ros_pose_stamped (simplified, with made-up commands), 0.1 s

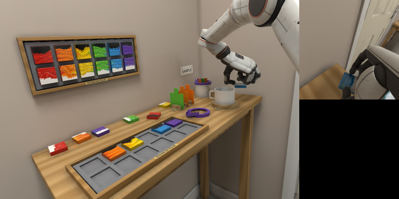R 621 -453 77, 25 -29 -92, -76 -65 -1, 25, tips 23 33 155, 24 97 157, 9 62 93, -14 59 83, -30 58 75. Base. Camera 44 326 280, 87 -42 -26, -45 -89 -10
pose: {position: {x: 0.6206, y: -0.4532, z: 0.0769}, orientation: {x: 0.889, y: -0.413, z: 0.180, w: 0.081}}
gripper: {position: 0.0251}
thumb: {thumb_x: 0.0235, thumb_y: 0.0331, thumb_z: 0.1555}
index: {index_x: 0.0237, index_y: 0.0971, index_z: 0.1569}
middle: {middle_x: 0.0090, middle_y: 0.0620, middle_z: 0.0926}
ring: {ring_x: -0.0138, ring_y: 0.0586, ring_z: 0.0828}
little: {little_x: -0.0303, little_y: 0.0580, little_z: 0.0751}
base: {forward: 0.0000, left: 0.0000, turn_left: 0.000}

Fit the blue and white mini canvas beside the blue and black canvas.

pose: {position: {x: 0.6082, y: -0.4106, z: 0.1070}, orientation: {x: 0.908, y: -0.370, z: 0.183, w: 0.072}}
gripper: {position: 0.0103}
thumb: {thumb_x: 0.0240, thumb_y: 0.0408, thumb_z: 0.1528}
index: {index_x: 0.0248, index_y: 0.0893, index_z: 0.1543}
middle: {middle_x: 0.0091, middle_y: 0.0630, middle_z: 0.0896}
ring: {ring_x: -0.0146, ring_y: 0.0593, ring_z: 0.0807}
little: {little_x: -0.0303, little_y: 0.0591, little_z: 0.0721}
